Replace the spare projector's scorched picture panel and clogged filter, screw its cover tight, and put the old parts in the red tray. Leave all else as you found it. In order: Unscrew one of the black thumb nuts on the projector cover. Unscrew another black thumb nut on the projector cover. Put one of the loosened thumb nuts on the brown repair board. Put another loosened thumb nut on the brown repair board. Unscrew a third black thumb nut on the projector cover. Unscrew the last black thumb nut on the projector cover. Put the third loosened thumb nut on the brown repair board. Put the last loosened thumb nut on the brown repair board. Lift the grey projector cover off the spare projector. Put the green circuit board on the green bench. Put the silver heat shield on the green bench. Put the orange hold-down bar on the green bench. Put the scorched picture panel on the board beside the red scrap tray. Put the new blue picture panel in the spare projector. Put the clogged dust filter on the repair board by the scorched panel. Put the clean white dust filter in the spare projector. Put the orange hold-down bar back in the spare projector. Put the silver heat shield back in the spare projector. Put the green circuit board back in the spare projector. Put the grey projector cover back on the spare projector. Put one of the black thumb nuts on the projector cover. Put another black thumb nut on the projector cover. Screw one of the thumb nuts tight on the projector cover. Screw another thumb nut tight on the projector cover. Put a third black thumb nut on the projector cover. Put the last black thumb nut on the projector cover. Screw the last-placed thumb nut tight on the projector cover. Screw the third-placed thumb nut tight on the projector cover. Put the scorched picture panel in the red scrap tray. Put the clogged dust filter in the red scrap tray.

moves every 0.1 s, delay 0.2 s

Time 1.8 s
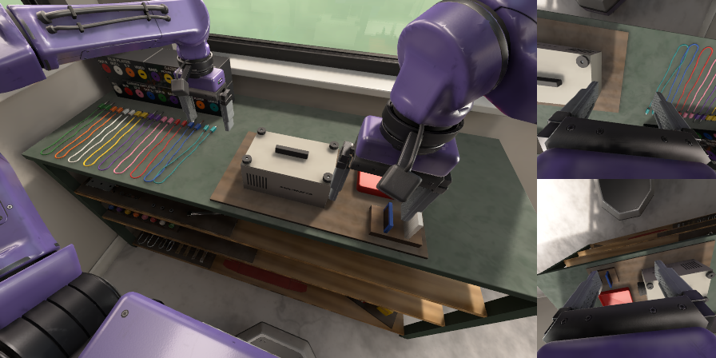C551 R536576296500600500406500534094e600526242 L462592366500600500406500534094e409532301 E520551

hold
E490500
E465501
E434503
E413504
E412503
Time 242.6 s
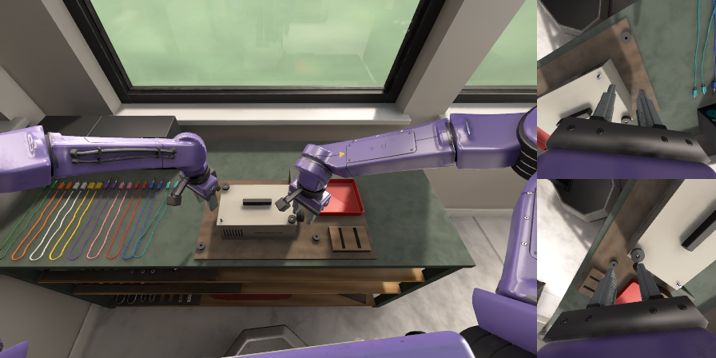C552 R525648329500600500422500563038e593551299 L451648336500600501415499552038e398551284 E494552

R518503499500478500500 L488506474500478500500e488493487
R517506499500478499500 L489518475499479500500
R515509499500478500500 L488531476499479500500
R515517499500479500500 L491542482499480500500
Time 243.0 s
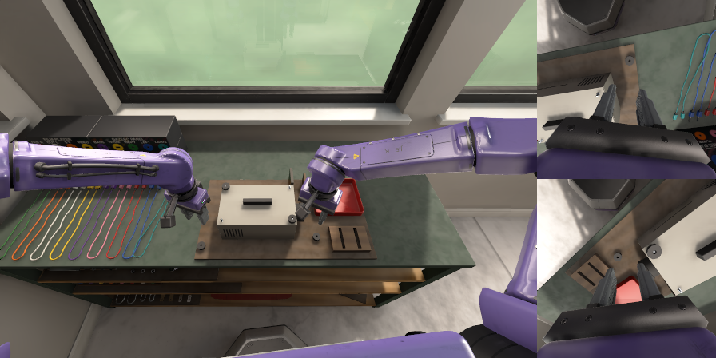C552 R532649328500600500409500540038e597551296 L446650325500600501404499528038e394548279 E494552

R515527499500480500500 L496544491500483500500e507515513
R512538499500481499500 L499535497500487500500
R507542499500482499500 L500524500500492500500
R502535499500486500500 L500512500500496500500
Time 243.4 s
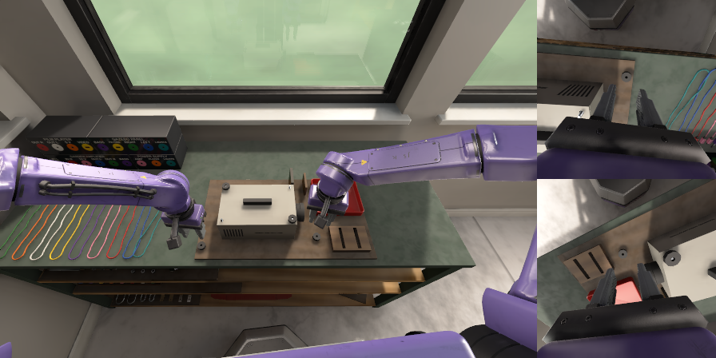C552 R537655328500600500401500516038e599554297 L444663320500600500400500506038e396552283 E494552

R500524499500491500500
R499512500 L500501499
hold
L500500500
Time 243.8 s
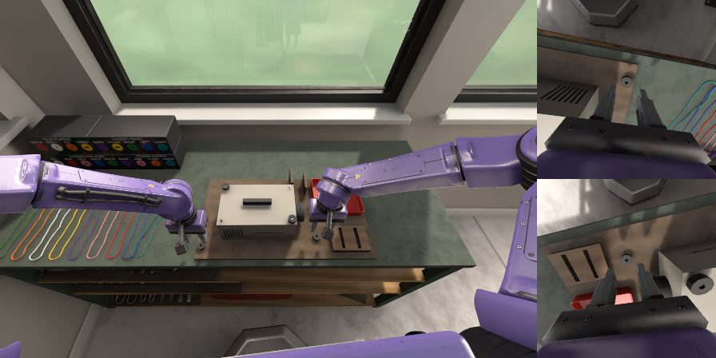C552 R538667327500600500400500501038e597559300 L444667319500600500400500500038e397553283 E494552

hold
R500500500
L500500500
L500500500500499500500
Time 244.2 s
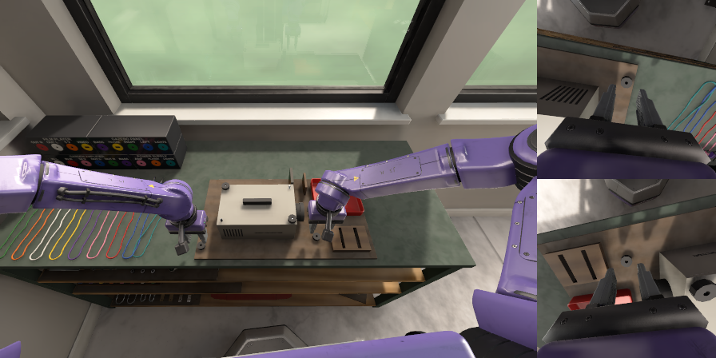C552 R538667327500600500400500500038e596559300 L444668320500600500400500500038e397553284 E494552

hold
hold
R500501500500499500500
R500504499 L500504500
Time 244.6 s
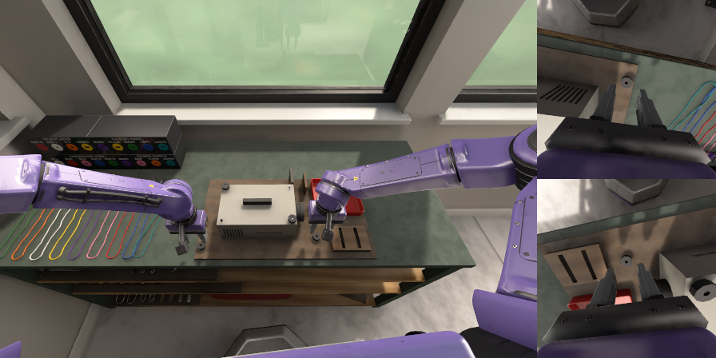C552 R538667327500600500400500500038e596559300 L444668320500600500400500499038e397553284 E494552

R500509499 L500509499
R501518499 L500518499
R501525500 L500524499
R501528500 L500528499e505518510
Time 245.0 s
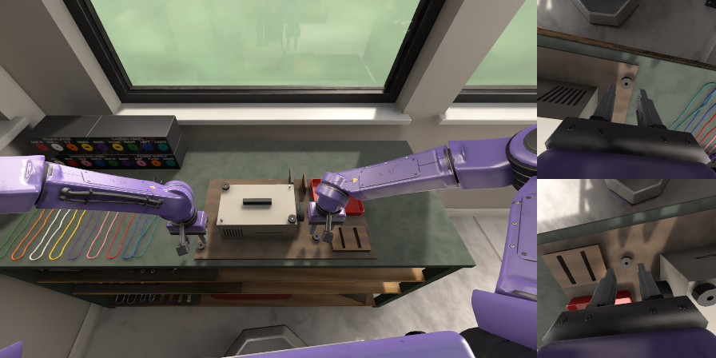C552 R538670327500600500400500499038e596560301 L444670320500600500400500499038e398555285 E494552

R500526500500500500497 L500526500e503518508
R500521500 L500522500
R500516500 L500516500
R500509499 L500509499
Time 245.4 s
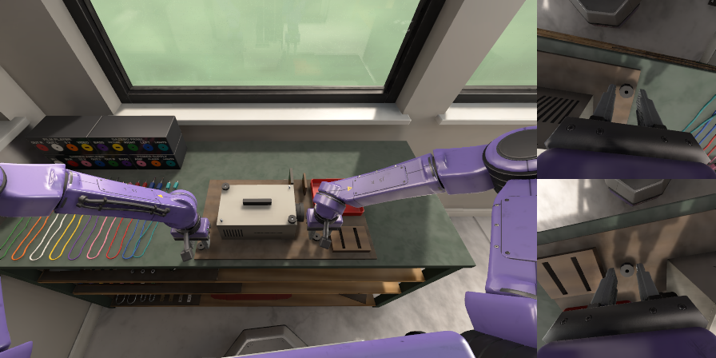C552 R538680327501600499400501499035e593566303 L444680319500600500400500499038e399561288 E494552

L500504500
hold
R500500500
hold
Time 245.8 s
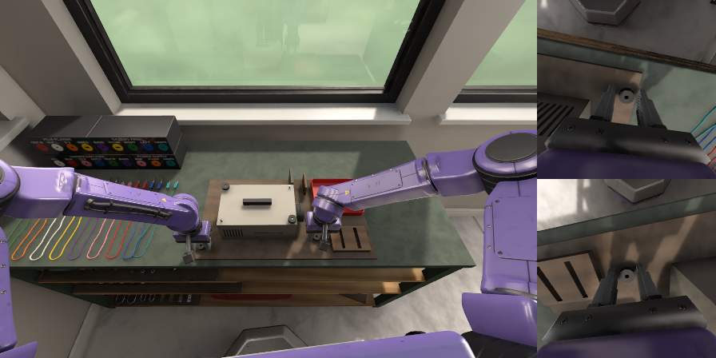C552 R538682327501600500400501499035e592567304 L444682319500600500400500499038e400562289 E494552

hold
hold
hold
R500500500500500500482 L500500499500500500480
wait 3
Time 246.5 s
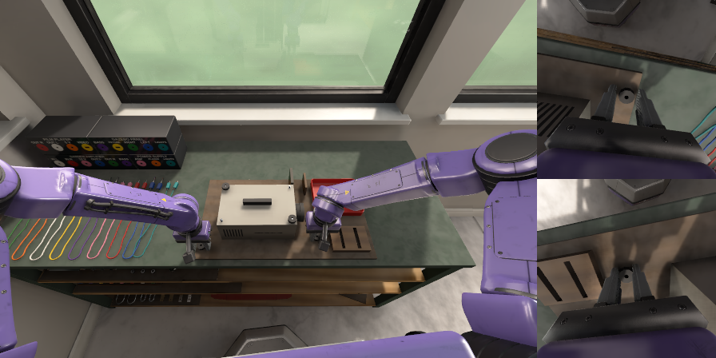C552 R538682327500600500400500499023e592567304 L444682319500600500400500499024e400562289 E494552

R500497500500500500493 L500497500
R500491500500500500504 L500492500500500500493
R500478500 L500482500500496500500
R500464500500499500500 L500470500500488500504
R500450499500498500500 L500457500500481500500e493470485
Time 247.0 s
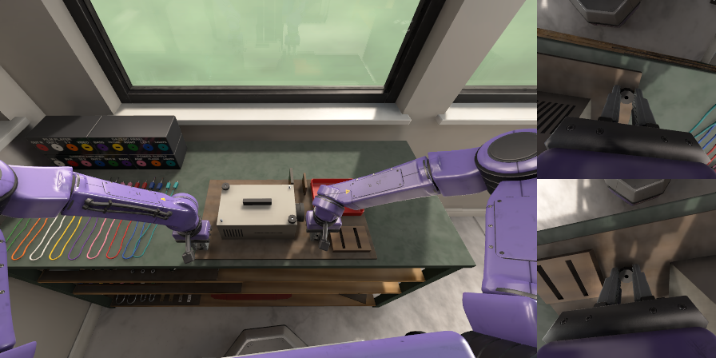C552 R538679327500600500400500499023e593565303 L444680319500600500400500498023e400560288 E494552

R500441499500497500500 L500447500500477500500e492465481
R497438503500497500500 L502442500500476500500e493464478
R492439510500496500500 L504441502500476500500e497463478
R484450522 L514448506499476500500e508468486
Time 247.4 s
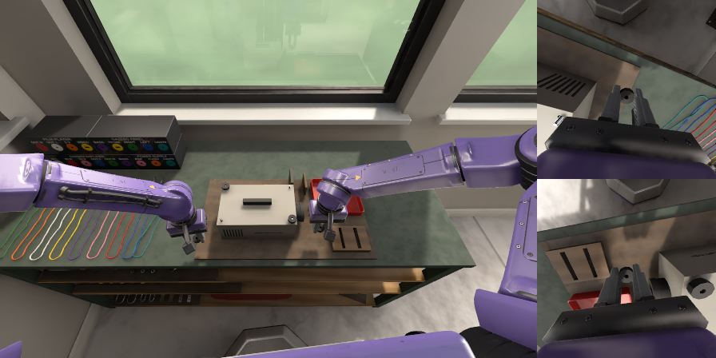C552 R538661328500600500400500497023e598555297 L444663320500600500403500474024e397549282 E494552

R475467537499497500500 L527460514499476500500e522476500
R468484548499497500500 L538475521499476500500e534485513
R464495554500496500500 L543488524500476500500e540493519
R464499554 L538496521500477500500
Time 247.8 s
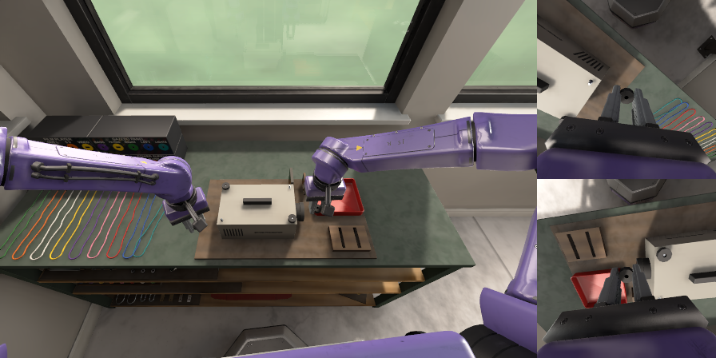C552 R531647338501600499400501493023e592550300 L451648324500600500415500448024e403540281 E494552

R466500550501497500500 L528499514500479500500
R471500541501497501500 L517499508501484499500
R478500530501496501500 L508499503501490499500
R487500518
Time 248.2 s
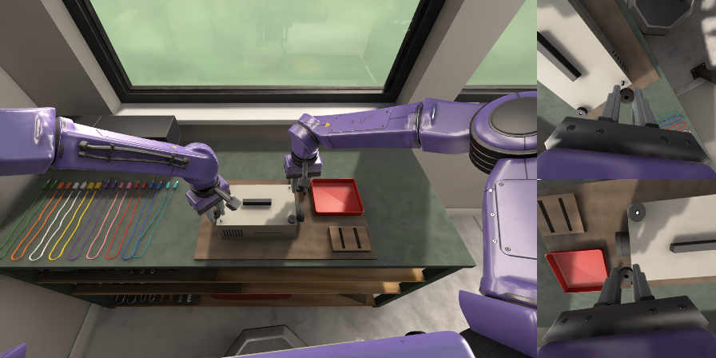C552 R519647355501600499401500489023e577555307 L462647329499600499431499428024e414539285 E494552

R494501510
hold
hold
hold
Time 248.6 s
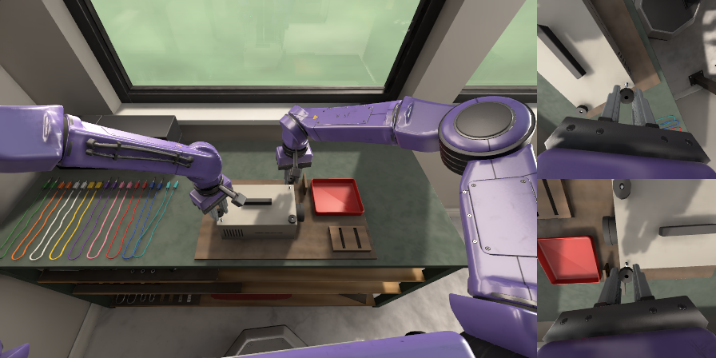C552 R516647360500600500401500486023e573557309 L463647329500600500434500425024e415538285 E494552

hold
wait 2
R500504500 L500505500
R500509499 L500509500
R500514499 L500514500
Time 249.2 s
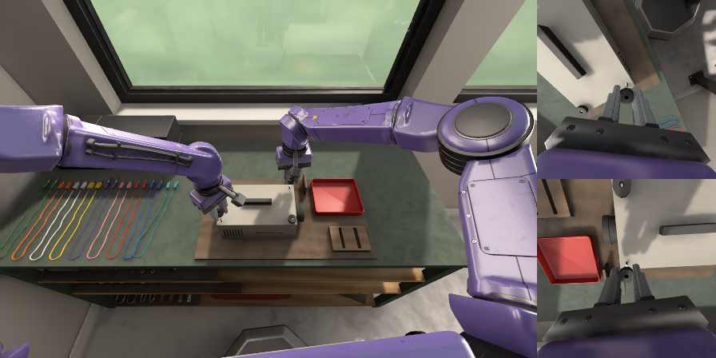C552 R516647360500600500401500486023e573557309 L463647329500600500434500425024e415539286 E494552

R500515500 L500515500
R500514500 L500514500
R501512500 L500512500e501508505
R501510500 L500510500e501507505
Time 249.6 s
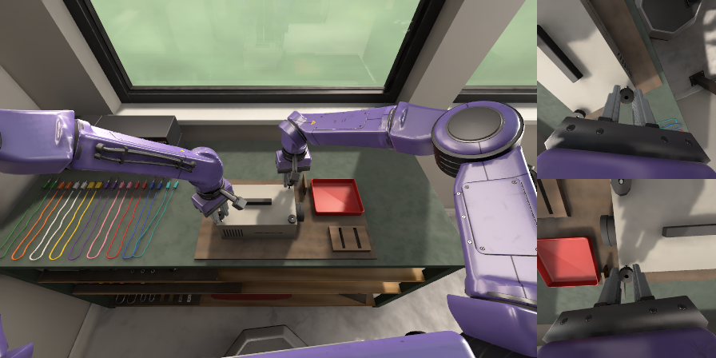C552 R516652360500600500401500486023e572560310 L463652329500600500434500425024e416541287 E494552

R500508500 L500509499e501507504
R500506500 L500506500e501504503
hold
hold
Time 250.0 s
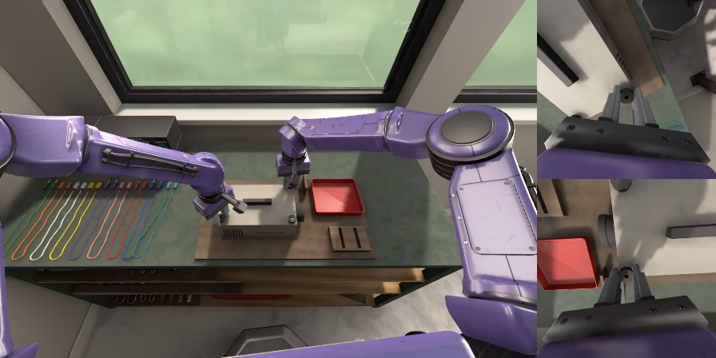C552 R516655360500600500401500486023e572562310 L463655329500600500434500425024e417543289 E494552

hold
hold
R500501500500523499500 L500501500500522500500
R500501500500546499500 L500501500500544500500e484514501
R500501500500564500500 L500501500500560500500
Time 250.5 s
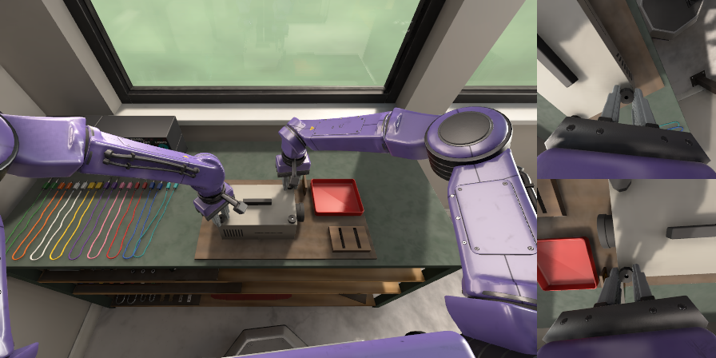C552 R516655360500600500401500487023e572562310 L463655330500600500433500426024e416544289 E494552

R501501500500569500500 L500501500500565500500e478521501
R501501500500570500500 L500501500500567500500
R501501500500570500500e496496500 L501501500500567500500e479522500
R501501500500570500500 L501501500500567500500
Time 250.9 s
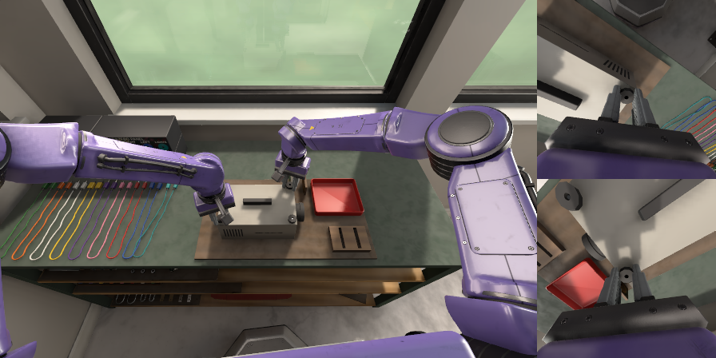C552 R516655360500600500417500556023e572562310 L463655329500600500401500484024e410549289 E494552

R501501500500570500500 L501500500500567500500e483522500
R501501500500570500500 L501500500500568500500
R501500500500571500500 L501500500500568500500e486521499
R501500500500571500500 L501500500500567500500
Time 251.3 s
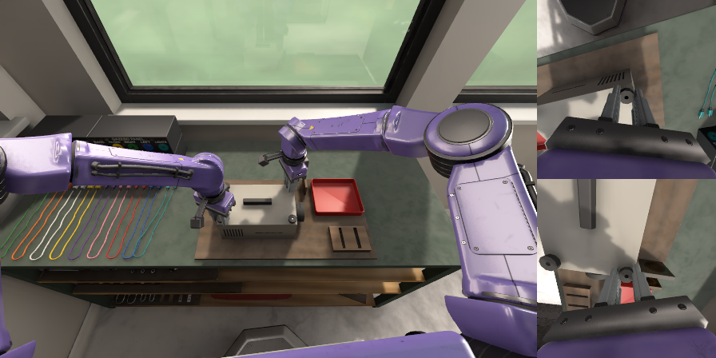C552 R516655360500600500485500599023e571560310 L463655329500600500419499559024e404556289 E494552

R501500500500571500500 L501500500500566500500e489520499
R501500500500570501500 L501500500500567500500
R501500500500570501500 L501500500500567500500e490518498
R501500500500570501500 L501500500500567500500
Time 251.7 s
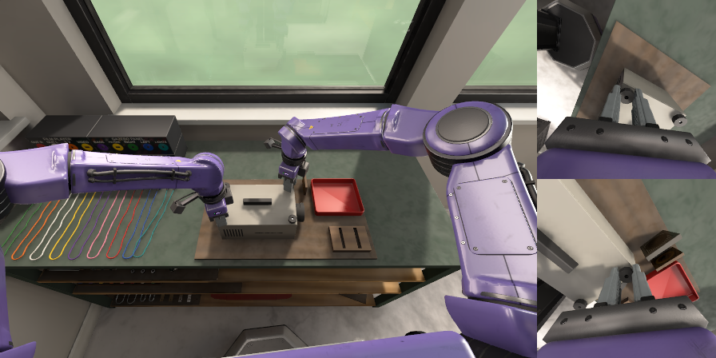C552 R516655360500600500564500577023e570559310 L463655329500600500486500599024e400563289 E494552

R500500500500570500500e495496499 L501500500500566500500e493517499
R500500500500570500500 L501500500500566500500
R500500499500570500500 L501500499500567500500e494515498
R500500499500570501500 L501500499500567500500
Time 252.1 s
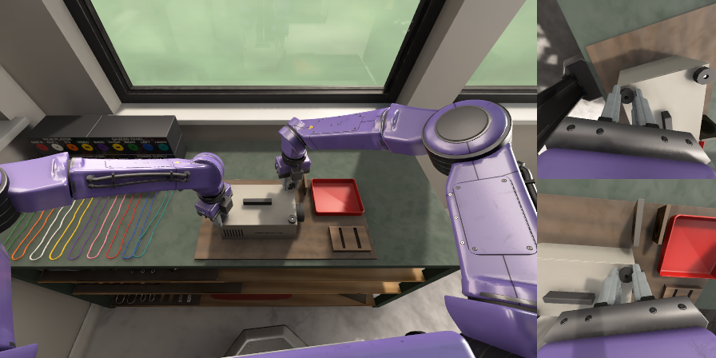C552 R516655360500600500600500505023e569558310 L463655329500600500561500579024e397568288 E494552

R500500500500570501500e496495499 L501500499500567500500e494516499
R500500500500570500500 L501500499500566500500
R500500500500570500500 L501500499500566500500e497516499
R500500500500570500500 L501500499500565500500
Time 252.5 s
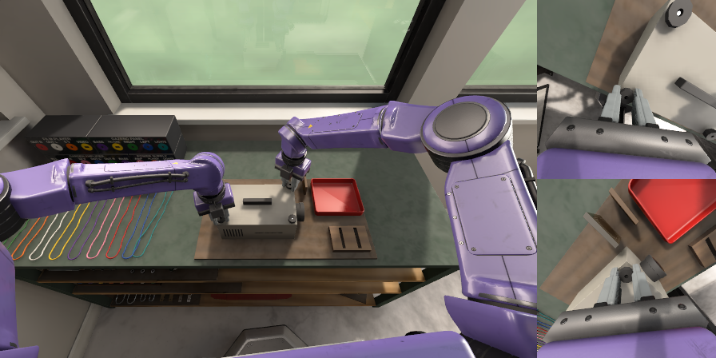C552 R516655360500600500571500429023e567557309 L463655329500600500599500512024e395573287 E494552

R500500500500570500500 L501500499500561500500
R500500500500568500500 L501500499500544500500e498509499
R500500500500563500500e493494498 L500500499500525500500
R500500500500546500500
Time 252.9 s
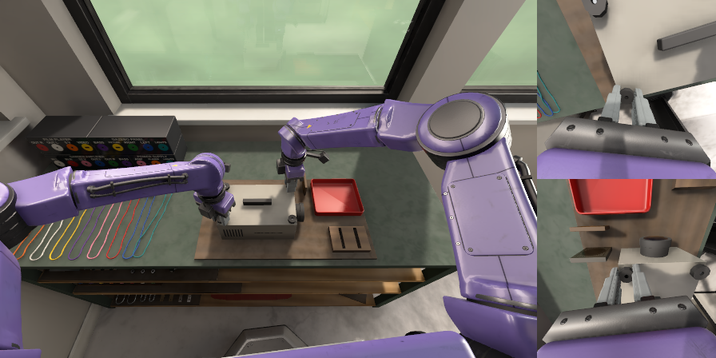C552 R516655360500600500495500400023e565555309 L463655329500600500581500441024e395577287 E494552

R500500500500526500511 L500500499499503500511
R500500500500511500500
hold
L500500500
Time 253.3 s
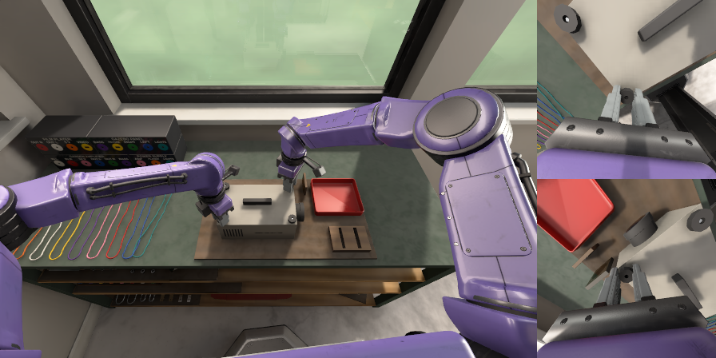C552 R516655360500600500448500415034e564554309 L463655329500600500572500430035e394577287 E494552

R500500500500496500500 L500500500500496500500
R500500500500476500500 L500500500500477500500e501498501
R500500500500454500500 L500500500500454500500
R500500500500438500500e503503501 L501500500500438500500e503489502
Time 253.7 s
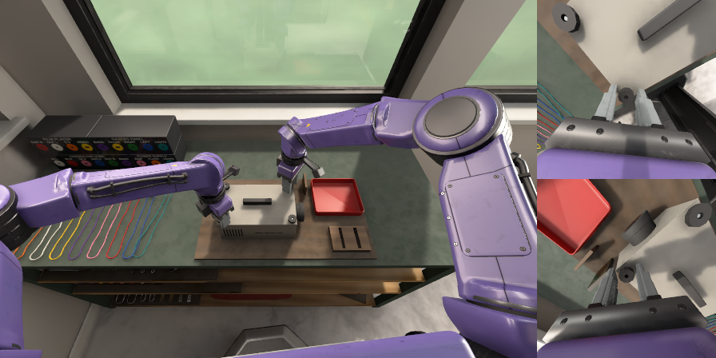C552 R516655360500600500449500414034e564554309 L463655329500600499574500432035e394577287 E494552

R501500500501432500500 L501500500500432500500
R500500500500430500500 L500500500500430500500e504487502
R500500499500430500500 L500500500500430500500
R500500499500430500500 L500500500500430500500e505487502
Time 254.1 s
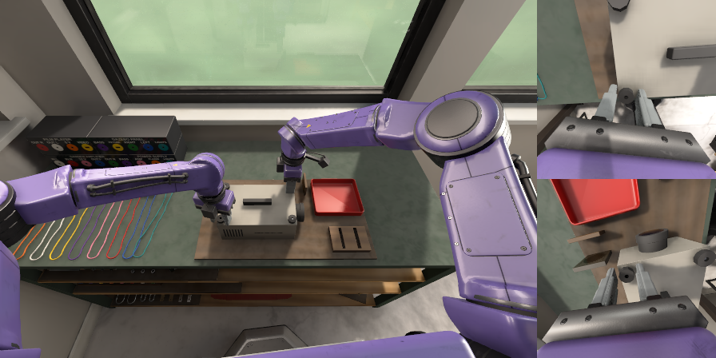C552 R516655360500600500517500401034e565555309 L463655329500600500600500496035e396573287 E494552

R500500500500430500500 L500499500500430500500
R500500500500430500500 L500499500500429500500e506486502
R500500500500429500500 L500500500500429500500
R500500500500429500500 L500500500500430500500e508484502
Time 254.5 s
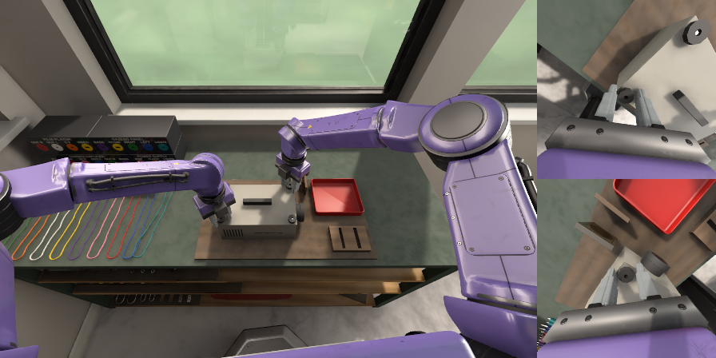C552 R516655360500600500584500446034e567557310 L463655329501600500570500572035e397567288 E494552

R500500500500430500500 L500500500500430500500
R500500500500430500500 L500500499499430500500e510483502
R501500500500430500500 L500500500499430500500e510484502
R500500500500430500500 L500500500499430500500
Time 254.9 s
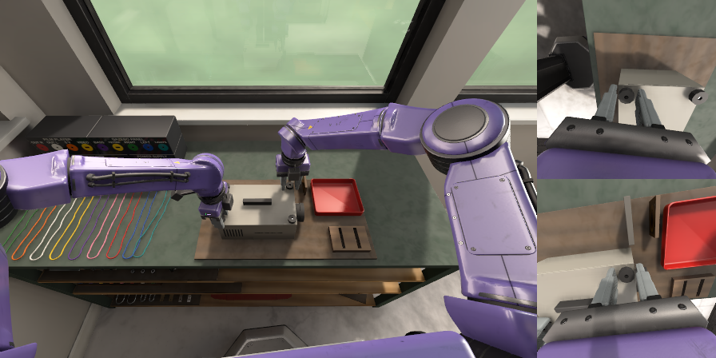C552 R516655360500600500596500527034e569559310 L463655329500600501493499600035e400561289 E494552

R500500500500430500500 L500499500500430500500e512482501
R500500500500430500500 L500499500500429500500
R500500500500429500500 L500500500500429500500e514481500
R500499500500429500500 L500500500500430500500
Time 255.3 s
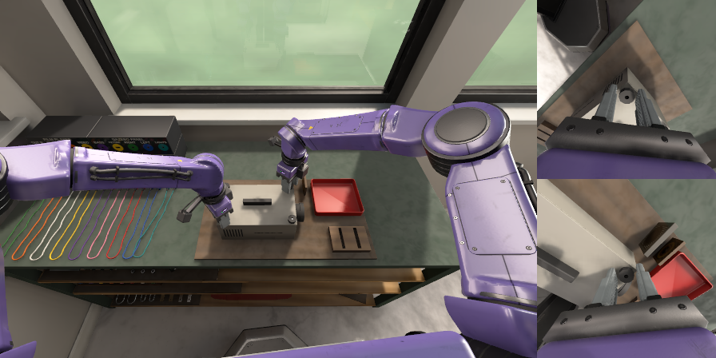C552 R516655360500600500545500589034e570560310 L463655329500600500421500562035e404555289 E494552

R500499499500430500500 L500500500500430500500e517481500
R500500499500430500500 L500499500500430500500
R500500500500430500500 L500499499500430500500e521480499
R500500500500429500500 L500499500500430500500
